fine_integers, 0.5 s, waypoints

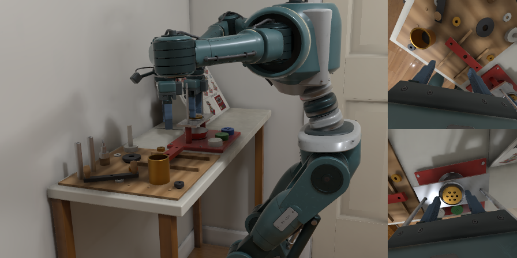R 378 -70 108, 0 0 -100, 5 -100 0, 59. L 348 235 150, 0 0 -100, 48 -88 0, 79. Base. Camera -170 1353 455, 35 -90 -26, -93 -36 -3
37810,-7006,10757,-31406,-719,-37,5909,34757,23530,15020,30417,7728,-41,7870,0,0,0

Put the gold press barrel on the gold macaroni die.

35158,-8347,17777,-31378,1078,-82,5909,33644,31303,12479,30355,8015,67,7870,-2,16,1
